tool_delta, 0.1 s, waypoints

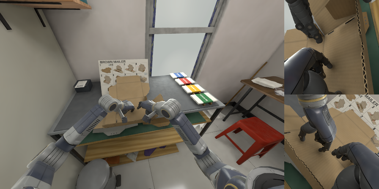R 9 467 396, -17 97 18, -55 -24 80, 96, tips 14 -12 123, 21 104 125, 4 106 126, -12 107 122, -28 103 103. L -102 510 438, -18 96 23, -76 1 -65, 35, tips 13 -14 124, 15 -83 125, 6 -44 74, -10 -40 66, -21 -39 60. Base. Camera 1353, 0 62 79, 100 0 0

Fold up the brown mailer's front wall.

R498499522527500507493t500505501i500501500m500499500r500500500l499501499 L502505514499502500520t505519499i502497500m500501500r500500500l500499500 B500500501
